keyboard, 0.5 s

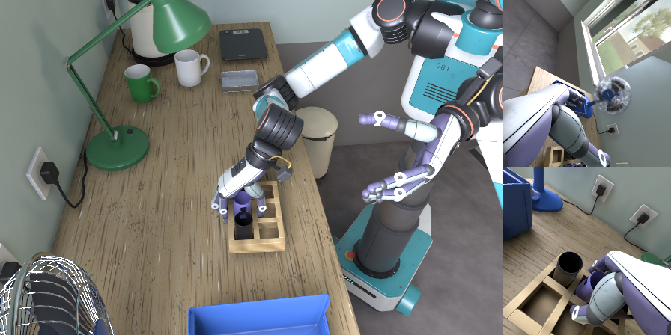R -21 663 477, 15 98 -16, -98 13 -13, 58, tips 17 11 123, 20 85 123, 3 84 123, -13 84 119, -28 81 106. L 174 385 384, -100 6 7, 5 -36 93, 93, tips 15 10 122, 21 -103 119, 4 -105 123, -13 -106 119, -28 -102 98. Camera 725, 0 73 68, 100 0 0

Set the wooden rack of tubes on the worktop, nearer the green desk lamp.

R> a25 f1 w126 x15 thumb -1 -1 0 little -1 0 1 L> a1
